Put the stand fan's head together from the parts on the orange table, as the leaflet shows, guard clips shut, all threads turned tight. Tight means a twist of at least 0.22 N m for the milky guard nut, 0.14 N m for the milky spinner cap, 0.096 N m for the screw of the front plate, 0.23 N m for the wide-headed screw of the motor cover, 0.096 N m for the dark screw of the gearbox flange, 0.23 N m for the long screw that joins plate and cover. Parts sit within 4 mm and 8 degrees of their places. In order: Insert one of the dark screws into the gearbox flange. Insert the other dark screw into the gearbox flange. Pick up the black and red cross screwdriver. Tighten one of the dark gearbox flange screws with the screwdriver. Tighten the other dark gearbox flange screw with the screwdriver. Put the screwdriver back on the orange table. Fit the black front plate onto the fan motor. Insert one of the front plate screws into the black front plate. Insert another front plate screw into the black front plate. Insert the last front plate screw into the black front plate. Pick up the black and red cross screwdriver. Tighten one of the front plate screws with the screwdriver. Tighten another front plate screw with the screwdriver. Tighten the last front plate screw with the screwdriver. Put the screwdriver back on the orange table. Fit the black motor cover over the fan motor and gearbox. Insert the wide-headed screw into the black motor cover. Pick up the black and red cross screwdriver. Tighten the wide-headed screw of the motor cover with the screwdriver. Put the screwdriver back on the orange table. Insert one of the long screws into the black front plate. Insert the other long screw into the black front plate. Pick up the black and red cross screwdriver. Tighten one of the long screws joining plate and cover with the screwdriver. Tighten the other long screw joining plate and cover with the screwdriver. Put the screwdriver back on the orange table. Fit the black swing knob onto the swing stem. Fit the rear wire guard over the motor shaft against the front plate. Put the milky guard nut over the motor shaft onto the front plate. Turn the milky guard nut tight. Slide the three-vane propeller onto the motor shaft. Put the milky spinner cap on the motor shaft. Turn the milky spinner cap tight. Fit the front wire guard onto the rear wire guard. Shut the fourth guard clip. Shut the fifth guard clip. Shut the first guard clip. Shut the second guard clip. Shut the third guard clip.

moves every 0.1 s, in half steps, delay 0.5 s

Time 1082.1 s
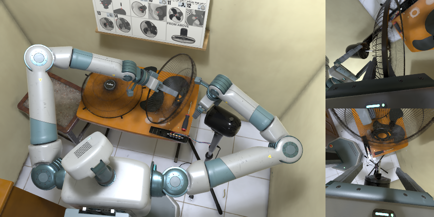C564 R535818405486598516565497576098e603772338 L503806417572569498450554568024e376727411

R496534500
R496518500502500501500
hold
hold
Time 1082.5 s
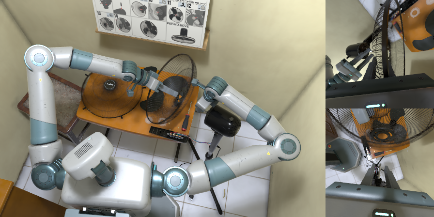C564 R534825407486598515565497576030e603774339 L503806417572569498450554568024e375727411

hold
hold
R498498499500500500470
hold
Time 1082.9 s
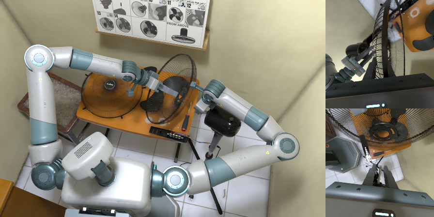C564 R533830407487598516565497576030e603776339 L503806417572569498450554568024e375727411

hold
R498498496
hold
hold
R498492496
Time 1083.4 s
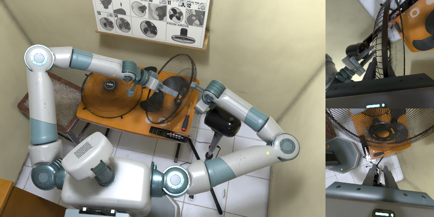C564 R533831407486598516565497576012e603776339 L503806417572569498450554568024e375727411

R498486496
R499478497502500501500
R500472496503500502500
R503466492505500503500
R505464492505500503500
R506464490
R508454486503502502500
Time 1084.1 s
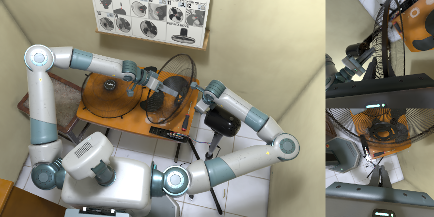C564 R533831408486598516565497576007e603776338 L503806417572570497450554568024e375727411

R508454486503502502500
R508458486503502502500
R505468489
R500476493502502501500
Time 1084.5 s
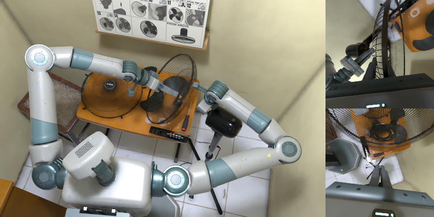C564 R534828407483597518565497576007e604776334 L503806417572570497450554568024e375727411

hold
hold
hold
R492494497500502500533
